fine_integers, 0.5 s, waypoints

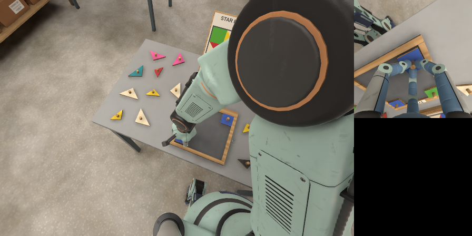R 224 278 43, 4 2 -100, 86 51 4, 7, tips 0 -13 146, 11 6 146, -9 5 146. Base. Head 21 67. Camera 26 231 714, 37 14 -92, 36 -93 0
22400,27808,4273,15368,27125,527,748,0,-1264,14610,1057,594,14624,-935,467,14626,0,0,0,3656,11665

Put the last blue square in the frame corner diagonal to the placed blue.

22174,28082,3281,15532,27107,612,0,100,-401,14202,249,-109,14118,-309,65,14294,17,-15,4,3656,11665
